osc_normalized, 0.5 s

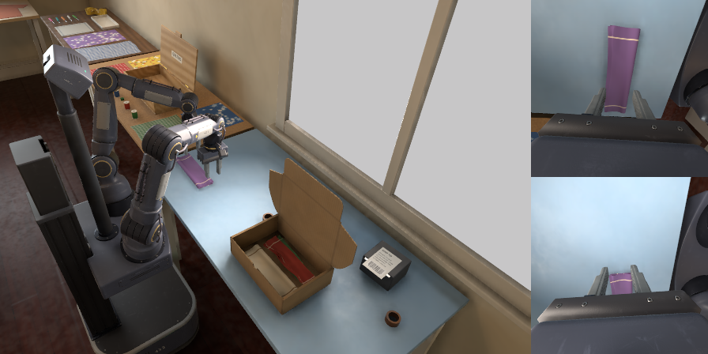R 402 -87 116, -5 0 -100, -100 0 5, 40. L 405 99 117, -4 0 -100, -100 0 4, 48. Base. Camera -148 -1159 1070, 47 62 -63, 81 -58 3

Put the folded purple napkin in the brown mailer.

[0.181, 0.308, -0.106, 0.006, 0.303, -0.014, 0.57, 0.181, 0.306, -0.106, 0.004, 0.306, -0.015, 0.42, 0.000, 0.000, 0.000]
